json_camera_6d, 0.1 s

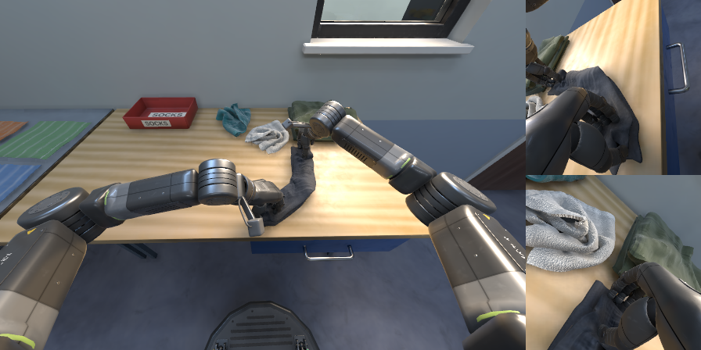R 152 -97 679, 0 66 75, -3 -75 66, 40, tips 15 16 124, 21 71 125, 4 71 125, -12 72 122, -27 74 109. L 12 110 497, -1 66 75, -84 41 -37, 36, tips 15 -23 124, 21 -71 125, 4 -77 124, -12 -72 122, -28 -74 109. Base. Head -2 39. Camera 1265, 1 -66 -75
{"right": {"position": [0.152, -0.097, 0.679], "rotation": [-1.000, 0.022, -0.021, -0.030, -0.750, 0.660], "gripper": 0.040, "thumb": [0.015, 0.016, 0.124], "index": [0.021, 0.071, 0.125], "middle": [0.004, 0.071, 0.125], "ring": [-0.012, 0.072, 0.122], "little": [-0.027, 0.074, 0.109]}, "left": {"position": [0.012, 0.110, 0.497], "rotation": [0.548, 0.631, -0.549, -0.836, 0.409, -0.365], "gripper": 0.036, "thumb": [0.015, -0.023, 0.124], "index": [0.021, -0.071, 0.125], "middle": [0.004, -0.077, 0.124], "ring": [-0.012, -0.072, 0.122], "little": [-0.028, -0.074, 0.109]}, "base": [0.000, 0.000, 0.000], "head": [-0.036, 0.689]}

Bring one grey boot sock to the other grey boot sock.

{"right": {"position": [0.152, -0.099, 0.680], "rotation": [-1.000, 0.021, -0.022, -0.030, -0.751, 0.660], "gripper": 0.048, "thumb": [0.015, 0.012, 0.123], "index": [0.021, 0.075, 0.125], "middle": [0.004, 0.075, 0.125], "ring": [-0.012, 0.076, 0.122], "little": [-0.028, 0.078, 0.109]}, "left": {"position": [0.010, 0.110, 0.496], "rotation": [0.548, 0.631, -0.549, -0.836, 0.408, -0.366], "gripper": 0.043, "thumb": [0.015, -0.018, 0.124], "index": [0.021, -0.076, 0.126], "middle": [0.004, -0.076, 0.125], "ring": [-0.012, -0.076, 0.122], "little": [-0.028, -0.077, 0.109]}, "base": [0.000, 0.000, 0.000], "head": [-0.033, 0.688]}
